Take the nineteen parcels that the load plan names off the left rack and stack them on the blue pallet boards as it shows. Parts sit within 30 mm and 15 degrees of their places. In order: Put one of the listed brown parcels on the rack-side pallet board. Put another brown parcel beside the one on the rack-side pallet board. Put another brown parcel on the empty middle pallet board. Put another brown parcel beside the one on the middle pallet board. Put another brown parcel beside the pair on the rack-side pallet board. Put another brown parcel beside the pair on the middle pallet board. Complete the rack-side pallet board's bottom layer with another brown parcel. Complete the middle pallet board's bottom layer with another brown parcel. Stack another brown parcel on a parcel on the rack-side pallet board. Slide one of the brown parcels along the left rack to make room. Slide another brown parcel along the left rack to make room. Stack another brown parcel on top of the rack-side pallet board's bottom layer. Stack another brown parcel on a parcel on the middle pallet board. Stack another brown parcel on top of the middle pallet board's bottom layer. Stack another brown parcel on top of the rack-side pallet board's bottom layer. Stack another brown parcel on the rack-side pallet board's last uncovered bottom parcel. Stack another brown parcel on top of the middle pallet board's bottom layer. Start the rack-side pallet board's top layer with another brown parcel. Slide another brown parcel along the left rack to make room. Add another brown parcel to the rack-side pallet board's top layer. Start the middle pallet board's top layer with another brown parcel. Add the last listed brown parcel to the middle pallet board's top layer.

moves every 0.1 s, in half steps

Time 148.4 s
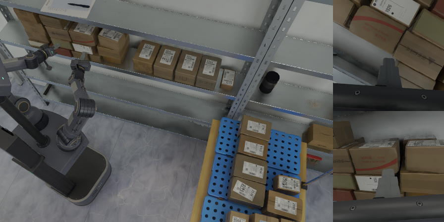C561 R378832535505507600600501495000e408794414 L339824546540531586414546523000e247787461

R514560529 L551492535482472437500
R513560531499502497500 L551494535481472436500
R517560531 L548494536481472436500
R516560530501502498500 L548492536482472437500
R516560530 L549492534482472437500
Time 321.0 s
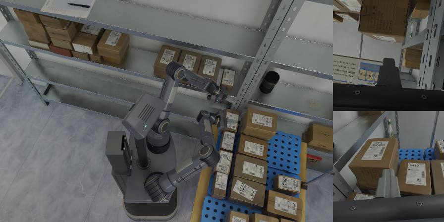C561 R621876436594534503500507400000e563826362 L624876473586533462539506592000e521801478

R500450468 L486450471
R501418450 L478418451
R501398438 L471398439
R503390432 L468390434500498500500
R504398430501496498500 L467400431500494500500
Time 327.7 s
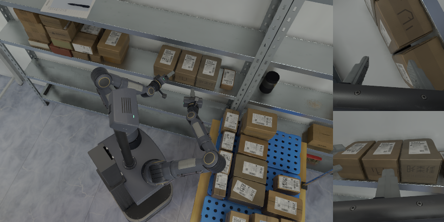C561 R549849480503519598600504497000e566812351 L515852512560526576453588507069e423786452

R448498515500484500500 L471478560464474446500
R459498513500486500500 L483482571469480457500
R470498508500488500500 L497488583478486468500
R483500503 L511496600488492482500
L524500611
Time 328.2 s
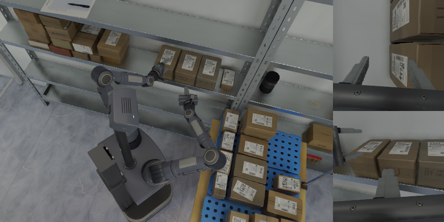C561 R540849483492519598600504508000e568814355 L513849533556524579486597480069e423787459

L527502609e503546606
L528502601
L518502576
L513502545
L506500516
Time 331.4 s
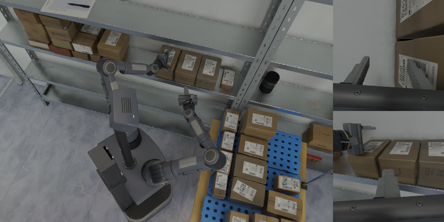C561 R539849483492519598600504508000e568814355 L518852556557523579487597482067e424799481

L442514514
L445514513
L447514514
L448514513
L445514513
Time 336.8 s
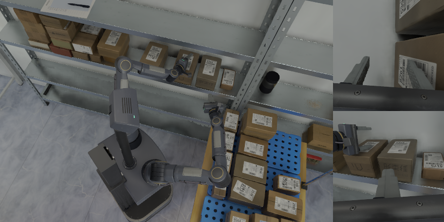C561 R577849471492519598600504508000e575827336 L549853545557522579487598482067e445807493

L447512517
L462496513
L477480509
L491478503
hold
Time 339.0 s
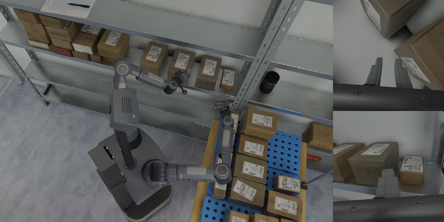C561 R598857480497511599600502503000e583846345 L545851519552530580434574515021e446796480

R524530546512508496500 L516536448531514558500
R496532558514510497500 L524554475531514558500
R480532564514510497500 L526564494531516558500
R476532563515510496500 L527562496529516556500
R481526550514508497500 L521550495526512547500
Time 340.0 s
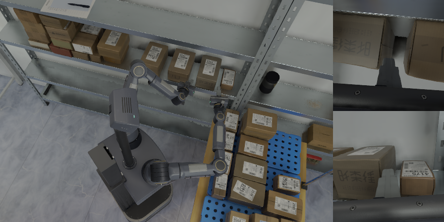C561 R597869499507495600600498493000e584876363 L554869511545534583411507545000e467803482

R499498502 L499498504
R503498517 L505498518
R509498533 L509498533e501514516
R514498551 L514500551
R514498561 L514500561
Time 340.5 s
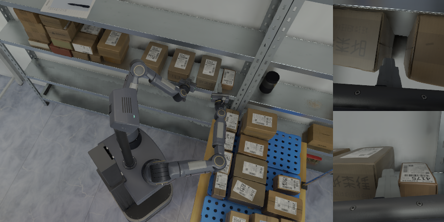C561 R600869507506495600600498493000e583875369 L556869519544534583411507545000e467805485

R515498566 L514498558
R515498563 L512498547
R516498562 L506498533
R514498558 L505498521
R503498548 L510496510
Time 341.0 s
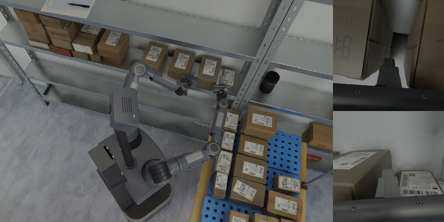C561 R604869523506495600600498494000e577874388 L559869529545534583411507545000e467807487

R492498533 L517498504
R480496515 L522498496
R472498505 L526498494
R469498503 L526498494
R463498504 L530498492501502498500
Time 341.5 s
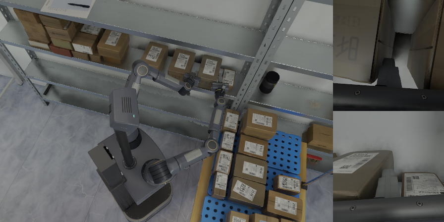C561 R602869526510495599600499490000e575874393 L563870530542534584410506543000e471809487

R459498506 L528498490
hold
hold
L525496488
R456496508
R457492507 L526492486
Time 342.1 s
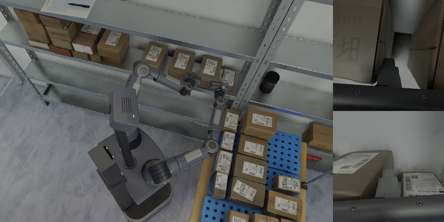C561 R602869526511495599599499488000e575874392 L563870530542534584410506542000e472809487

R453486504 L524486483
R450478495 L520478475
R445472482 L514470461
R441472459 L510472439
R435480439 L505480419
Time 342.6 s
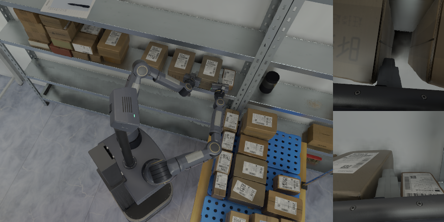C561 R601866521512496599599499488000e578871385 L562867525542534584410506542000e471807485

R432484426 L502484405e511492484
R430484425 L500486405
R434484438 L503488417
R438486455 L507488437
R444490479 L515490460
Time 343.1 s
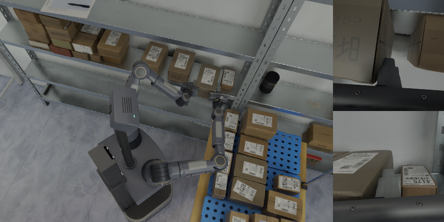C561 R596865503512496599599499488000e584870366 L558865506542534584410506542000e471803480

L519490479
R451490508
hold
hold
B499499500
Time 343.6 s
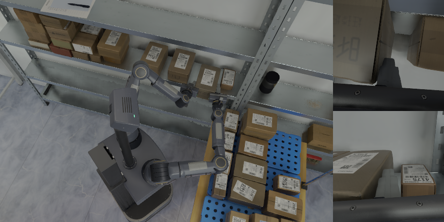C561 R596865501512496599599499488000e584870365 L557865505541534584410506542000e471803480

B493494500
B482486500
L520490485 B469476500
B459468500
B455464500
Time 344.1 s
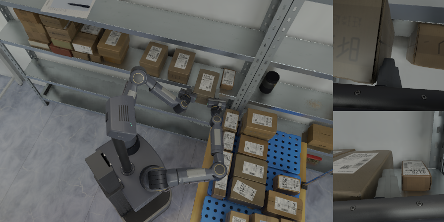C561 R593865491512496599599499488000e581870351 L554866495541535584409506542000e467803466

B456465500
B463471499
B472479499
B486489500
hold
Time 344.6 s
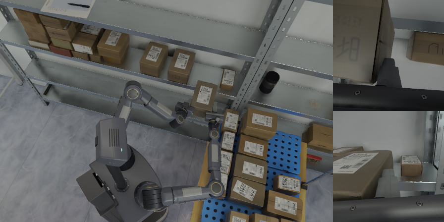C561 R587864466512496599599499488000e575870330 L548865470542534584410506542000e462803445

hold
hold
hold
hold
hold
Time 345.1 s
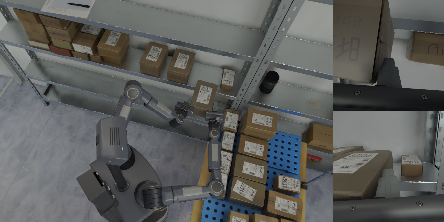C561 R587865467512496599599499488000e575870330 L548865471542534584410506542000e462803446

hold
hold
B500500499
B501501497
B502502495
B502502493
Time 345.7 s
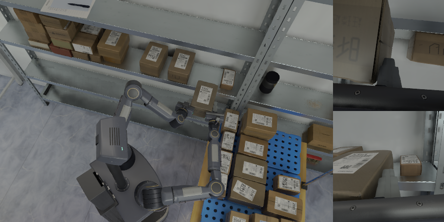C561 R588865466513496599599499487000e575870330 L549865470542534584410506543000e463803446

B502502491
B503503488
B504504486
B505505485
B505505484
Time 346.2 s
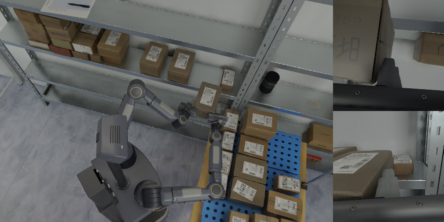C561 R593865463517496598599499483000e575870327 L555865469546534582412506547000e468803448

B505505483
B505505482
B505505482
B505505482
B505505483
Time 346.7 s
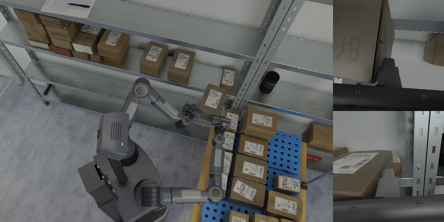C561 R601865457523496597597499477000e574870323 L563865465551534579415506552000e474803450

B504505484
B504504484
B504503486
B504503487
B503503489
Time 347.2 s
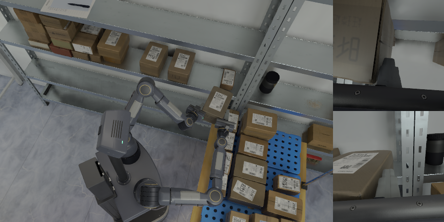C561 R607865452528496596596499471000e573870319 L569865462555534576418506557000e480803451

B502503492
B502502494
hold
B501501498
B501501497
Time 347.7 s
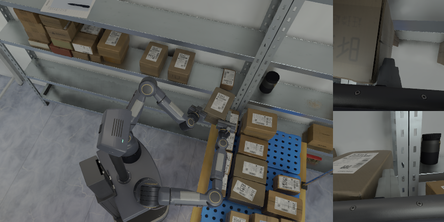C561 R609865450530496595595499470000e572870318 L572865461556534575419506558000e482803452

B502502493
B503503489
B504504486
B504504485
B504504485
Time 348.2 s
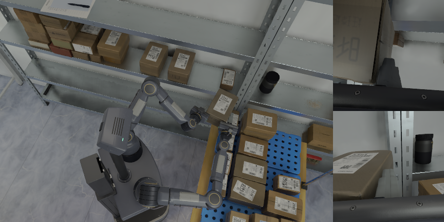C561 R613865447534496594594499466000e571870315 L576865459559534573421506561000e487803453

B503504488
B502502492
hold
hold
hold
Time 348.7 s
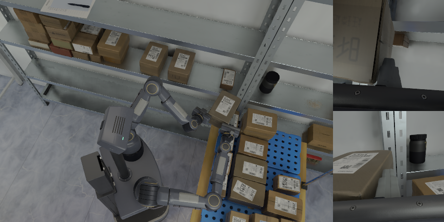C561 R616865443536496593593499464000e570870314 L579865456561534571423506563000e489803453

hold
R471482507 L530484474
R486474493503490499500 L542476463501510496500
R497472476504500498500 L558474457501518496500
R501478470504510498500 L564478459501528496500
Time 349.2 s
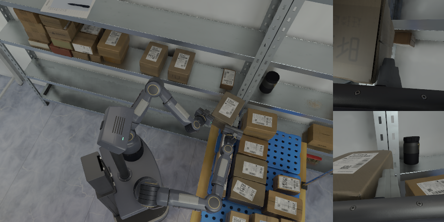C561 R621862437541496591591499459000e570868311 L585863452565534568426505567000e491803452

R500484468502516497500 L568484464501534496500
R496486471501520498500 L566488468498538496500
R495488472501522498500 L565490469498540496500
R495488475502520497500 L564490466501540496500
R495490475504520498500 L565490462501540496500
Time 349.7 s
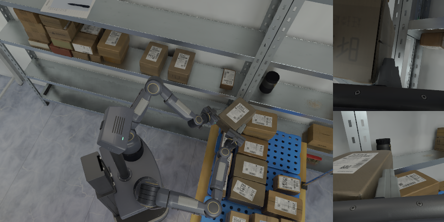C561 R629862426562497579579498438000e569867305 L597862449579535550445506583000e491805455

R497490476504522498500 L564492459501540496500
R496490478502524497500 L563490458498540496500
R496490478502522497500 L562490455498540496500
R496488478502522497500 L562490453498540496500e522530517
R497490479502522497500 L563492451499540497500
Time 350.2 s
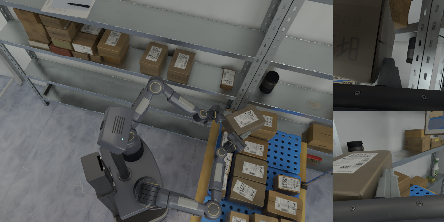C561 R635862412583496556556499417000e569870303 L613862444591535523473506596000e492809459

R498488482502524497500e504502519 L562492448499542497500
R498490482501524496500e504502522 L561492447498540496500
R498488482501524496500e505502525 L558492443498540496500
R500492483502524497500e505506528 L558494440499540497500
R500490483502524497500 L557492437498542499500
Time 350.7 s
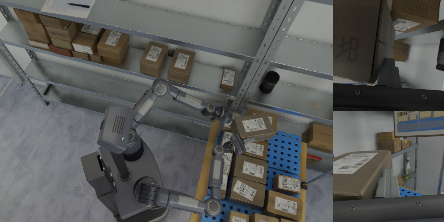C561 R640862402595496530530499405000e569870307 L627862439594535497502506600000e499814459

R501490484501524496500 L556492436497542498500
R501488484501524496500 L554488435496540495500
R503490485501526496500 L554490432498540496500e562532438
R503490485502526497500 L555490431497540498500
R505494486501524498500 L550496430497540498500
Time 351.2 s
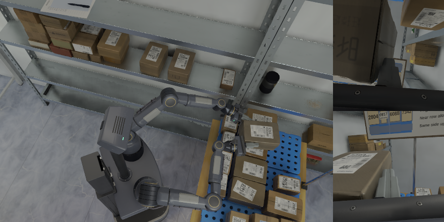C561 R644862392600496503503499400000e570870313 L641862431589534470530506595000e511819445

R502510497499518497500 L536514437497532498500
R500530507499510497500 L522534447497524498500
R496550517 L511554456496516499500
R494564523 L504568462
R495570525 L499574466
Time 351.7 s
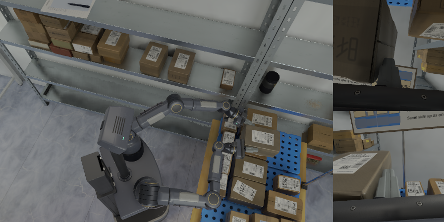C561 R646874389600496493493499400000e570875316 L647874428585534461540505592000e520833444

R494572527 L498576467
R494570527501494496500 L497574466
R496570527 L498574467
R499560526 L501564467
R502548526 L504554466
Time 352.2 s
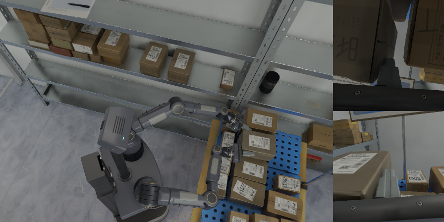C561 R648893390600495493492499400000e569885318 L648893429586534461540505592000e523845447

R500534524 L502538465
R496520524 L498526464
R493510524 L495516465
R490504525 L495510465
hold
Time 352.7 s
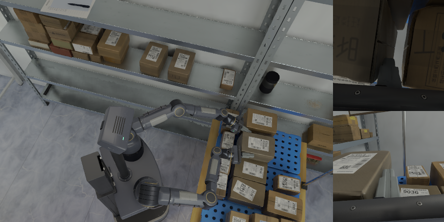C561 R649899389600496492492499400000e568889320 L649899428585534461540505592000e525852446

hold
hold
R492496526 L493500464
R494500527 L493504461
L493504461
R492498526 L493502461
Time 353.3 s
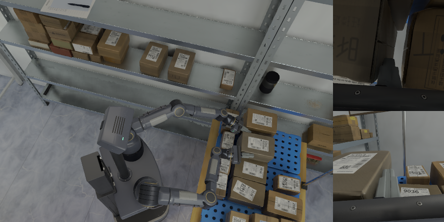C561 R648900390600495492492499400000e568889320 L649900429586534461539505592000e525853447

hold
hold
R493494514 L495500472
R492492504 L495498482
R493490493 L497496493
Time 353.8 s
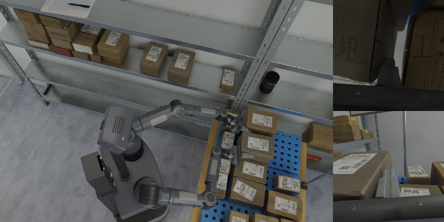C561 R648900390600495493493499400000e568889319 L649900429585533460540506591000e525854447

R495490487 L495492504
R496492488 L475490512
L451488515
L438486516e463448554
L436486512
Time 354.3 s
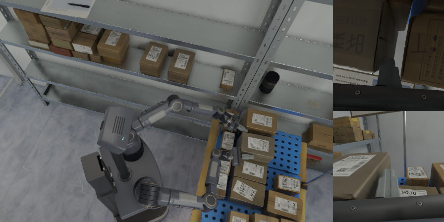C561 R648899388600494495495499400000e568889316 L642898431584533458543507590000e520847454

L439488511
L442486511
R499496512 L447484510
R501494523 L454480507
R500494532 L461478504
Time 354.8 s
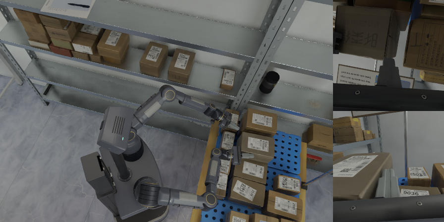C561 R648898389600494495495499400000e568889318 L629895434584533458543507590000e509839466

R502494533 L464478507
R502492533 L462478506
R501492530 L464480507
R497492512 L476486503
R485494497 L490494500
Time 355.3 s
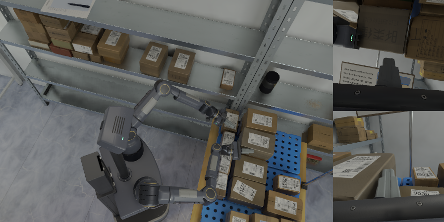C561 R649897397600494495495499400000e568888325 L620890436584533457543507590000e502833471

R453492497500500500500 L494498498
R420490511 L491498499
R400486521 L487498501
R399484523500500500500 L487498501
R409480520501498506500 L487494501
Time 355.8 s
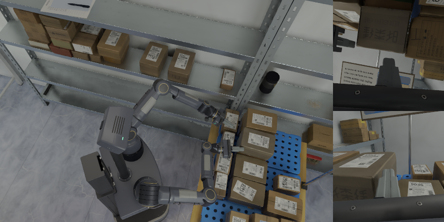C561 R633895399600494496496499400000e568889324 L619890436584533457543507590000e500833472

R418474517501492513500 L489486502
R436464512503486521500e502492489 L486474503501498498500
R449456507504482527500 L484468501
R456452504503480531500 L486464503503496499500
R457450502505480532500 L486464503
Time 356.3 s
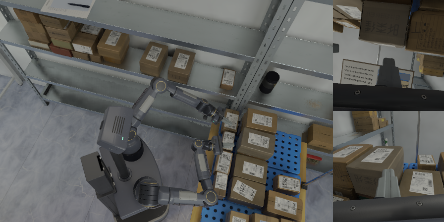C561 R616887402599511507506501400000e568886321 L616885437585533458542506591000e497829473

R456450504503480534500 L487462501501496498500
R458456505503480531500 L486466503e487472491
R471470504502486518500 L491478503500498500500e495478489
hold
hold
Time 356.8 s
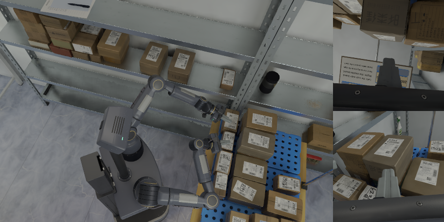C561 R606877403592533522521507402000e569881318 L613878438586533461540505592000e493823472

L498500499
hold
R500494500501500498500
R501482506505498493500e502490497
R504462512512494486500e504474491
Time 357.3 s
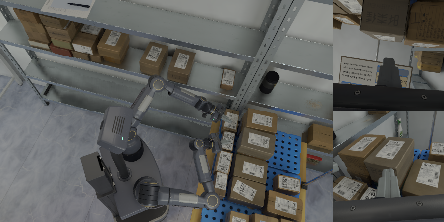C561 R607875404593530523522508403000e570880318 L613878438586533461540506592000e493823472

R505444521516490480500e506456485
R504428527520486475500e505446482
R499416533523482470500e504434481
R490406539525474466500e500422476
R481404542523466467500e494410469
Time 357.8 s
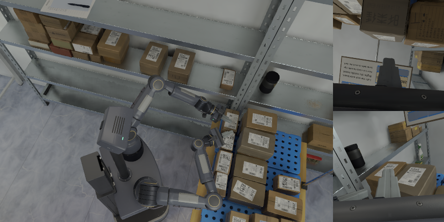C561 R607856413591501542541519411000e571865313 L613878438586533461540506592000e493823472

R469408545520460468500e488404468
R459418545515456471500e481396468
R451436544507454478500e473396472
R445454538499452484500e464392468
R445476528490454490500e457396468
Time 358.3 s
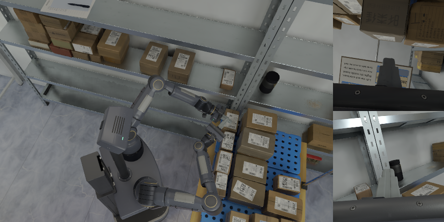C561 R596839424566481573575513435000e565839305 L613878438586533461540506592000e493823472

R451494515481458496500e450402471
R458510505476464500500e445408474
R468524493474472506500e443420480
R478530483472480510500e444428483
R485532475470486511500e447438485
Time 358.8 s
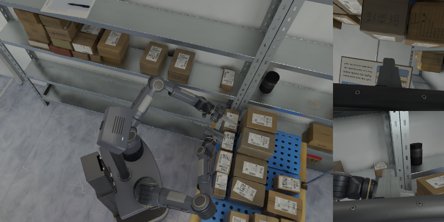C561 R588843424546498589589505454000e551816299 L613878438586533461540505592000e493823472

R492530470472492512500e452450489
R494526469478496511500e458460491
R498518474483500508500e469472496
R500512483489500505500e481482499
R500504490493500503500e491490499
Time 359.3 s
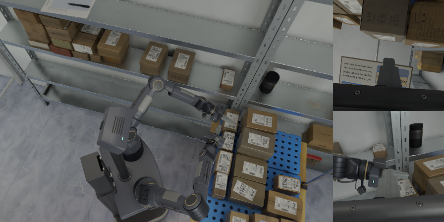C561 R587849417542519589590504457000e541806297 L613878437586533461540505592000e493823472

hold
hold
hold
L497500498
L494502491501498503500
L490506479503496509500
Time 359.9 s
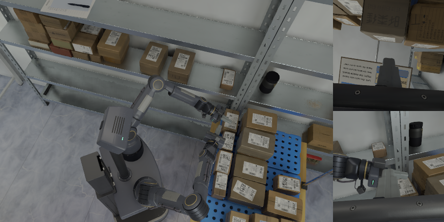C561 R588849417542519589590504457000e540806297 L613878437586535462539506592000e493823472

L484510467504494515500
L476516457505490521500
L464522456505484525500
L453520458508476527500
L444516469509470526500e489436432
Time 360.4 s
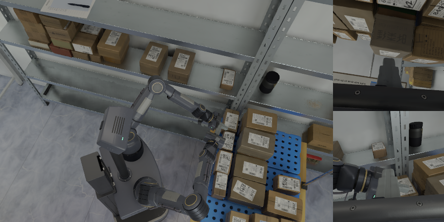C561 R588849417542519589590504457000e540806297 L606883428582551473527508596000e494812461

L433508478511464522500e481430422
L423498496513458516500e471430419
L414484512515452510500e459432421
L409472527512448503500e450438427
R497500501 L405462537511446495500e442446436
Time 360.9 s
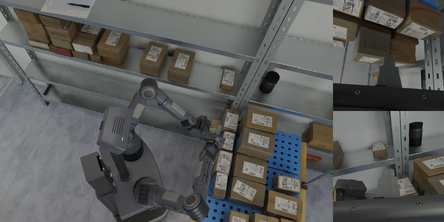C561 R588849417542519589590504457000e540806297 L585880429578561514483498599000e484795443

L402452544509446487500e437454447
L401448546508450481500e433462456
L402446547506452477500e433470466
L409450544503458478500e439478475
L417454540501464477500e445482484
